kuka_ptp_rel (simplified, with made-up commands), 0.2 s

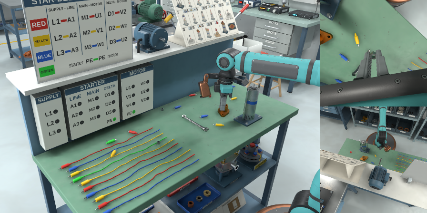R joints -18 -14 108 0 85 -34, 494 140 145, 0 0 -100, -79 61 0, 12. Base. Camera -304 1097 811, 70 -53 -48, -60 -80 2

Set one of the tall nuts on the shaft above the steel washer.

PTP_REL {A1 3.90, A2 -0.56, A3 -1.74, A4 0.16, A5 2.48, A6 -20.99}
GRIP(8.0)
